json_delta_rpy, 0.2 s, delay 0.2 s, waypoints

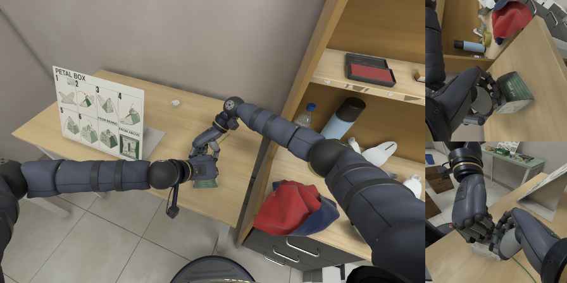R 474 6 79, -50 0 -87, -1 100 0, 6, tips 17 32 106, 18 63 107, 6 43 74, -10 41 66, -22 39 60. L 452 6 70, 57 1 -82, -1 100 0, 0, tips 17 -40 107, 20 -51 108, 7 -44 66, -10 -42 58, -21 -41 53. Base. Head -3 52. Camera 125 -4 652, 62 -3 -79, -5 -100 0

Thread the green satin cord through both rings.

{"right": {"position": {"x": 16.9, "y": -1.9, "z": 44.5}, "rotation": {"roll": -1.6, "pitch": -1.6, "yaw": -13.0}, "thumb": {"thumb_x": 0.1, "thumb_y": 0.2, "thumb_z": 0.2}, "index": {"index_x": 0.0, "index_y": -1.1, "index_z": 0.5}, "middle": {"middle_x": 0.0, "middle_y": 0.1, "middle_z": 0.9}, "ring": {"ring_x": 0.0, "ring_y": 0.1, "ring_z": 0.8}, "little": {"little_x": 0.2, "little_y": 0.0, "little_z": 0.0}}, "left": {"position": {"x": -31.3, "y": -3.5, "z": 0.7}, "thumb": {"thumb_x": 1.0, "thumb_y": -3.1, "thumb_z": -2.0}, "index": {"index_x": 0.5, "index_y": 4.5, "index_z": -2.7}, "middle": {"middle_x": 0.0, "middle_y": 0.0, "middle_z": -0.1}, "ring": {"ring_x": -0.2, "ring_y": -0.2, "ring_z": -0.2}, "little": {"little_x": 0.2, "little_y": 0.0, "little_z": -0.5}}, "base": {"forward": 1.0, "left": 0.0, "turn_left": 0.0}, "head": {"pan": -0.1, "tilt": -0.1}}
